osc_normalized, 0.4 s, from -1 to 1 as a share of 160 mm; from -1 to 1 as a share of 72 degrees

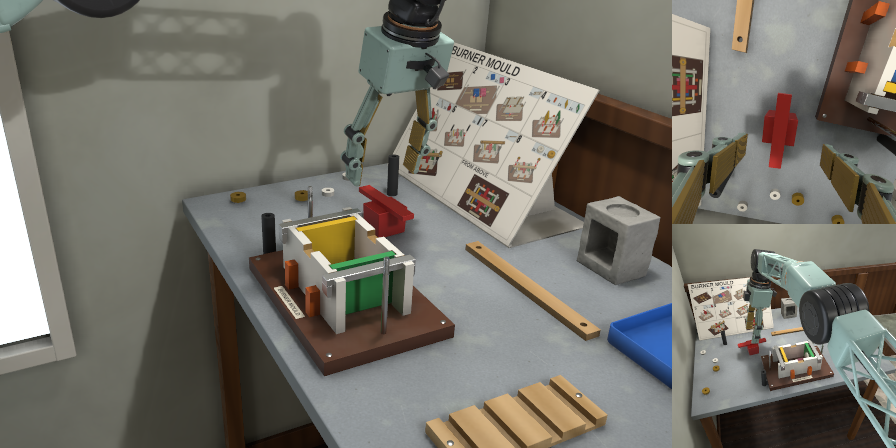R 1113 232 131, -3 21 -98, -100 -9 1, 108. Base. Camera 580 -729 571, 37 81 -45, 91 -41 0

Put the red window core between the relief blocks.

[0.038, 0.016, -0.120, 0.016, 0.003, 0.004, 0.50, 0.000, 0.000, 0.000]
